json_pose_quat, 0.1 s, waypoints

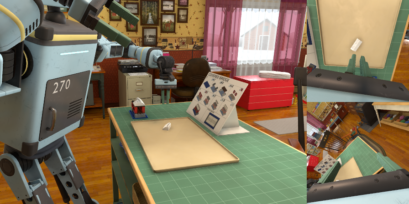R 457 -254 511, 74 39 -54, 20 -90 -39, 110. L 352 458 152, 3 -8 -100, -92 -40 0, 14. Base. Camera 692 -797 501, -30 92 -26, 95 31 0
{"right": {"position": [0.457, -0.254, 0.511], "rotation": [0.222, -0.878, -0.005, -0.423], "gripper": 0.110}, "left": {"position": [0.352, 0.458, 0.152], "rotation": [0.024, 0.836, -0.547, 0.033], "gripper": 0.014}, "base": [0.000, 0.000, 0.000]}

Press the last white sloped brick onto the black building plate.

{"right": {"rotation": [0.222, -0.879, -0.004, -0.423]}, "left": {"position": [0.367, 0.445, 0.093], "rotation": [0.007, 0.741, -0.671, 0.010]}}
